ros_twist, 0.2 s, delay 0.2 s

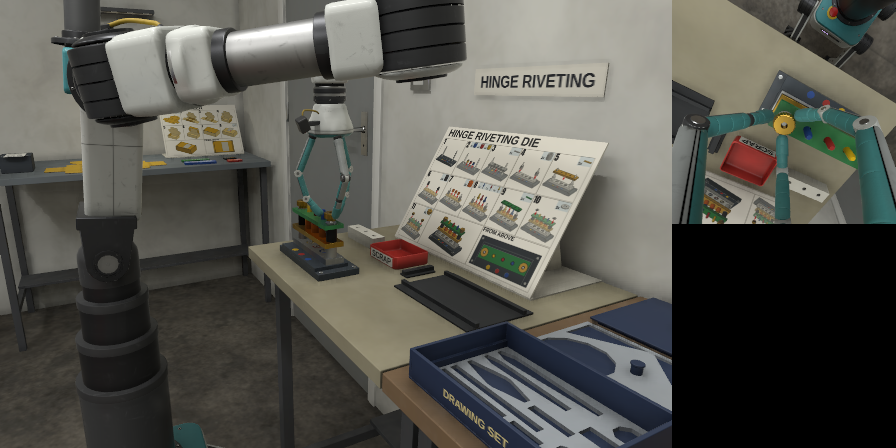R 402 -93 127, 1 0 -100, -1 100 0, 28, tips 0 -20 198, 18 11 199, -19 8 199. Base. Camera 28 -931 356, 40 88 -27, 91 -42 0

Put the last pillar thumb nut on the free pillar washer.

twist: {linear: {x: 0.000, y: 0.000, z: 0.000}, angular: {x: 0.01, y: 0.00, z: 1.42}}
gripper: {position: 0.027}
thumb: {thumb_x: 0.000, thumb_y: 0.000, thumb_z: 0.000}
index: {index_x: 0.000, index_y: 0.000, index_z: 0.000}
middle: {middle_x: 0.000, middle_y: 0.000, middle_z: 0.000}
cmd_vel: {linear: {x: 0.000, y: 0.000}, angular: {z: 0.00}}
